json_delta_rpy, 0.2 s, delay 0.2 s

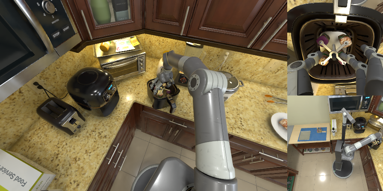R 602 464 177, -4 2 -100, -86 50 5, 55, tips 0 -52 175, 30 87 178, 0 26 178, -30 87 178. Base. Head 37 54. Camera -1 201 932, 47 36 -81, 60 -80 0

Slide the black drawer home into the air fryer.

{"arm": {"position": {"x": -0.6, "y": -0.3, "z": 26.0}}}
